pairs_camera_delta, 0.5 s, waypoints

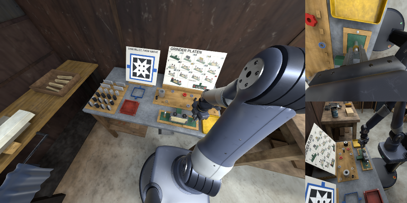R 284 109 685, 0 59 81, 20 79 -58, 20. Base. Camera 703, 0 -59 -81

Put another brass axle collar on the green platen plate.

position x=-1 y=+31 z=+43 rotation rx=+0.2 ry=+0.1 rz=+0.3 grip=+15 | base forward=+0 left=+0 turn_left=+0.0
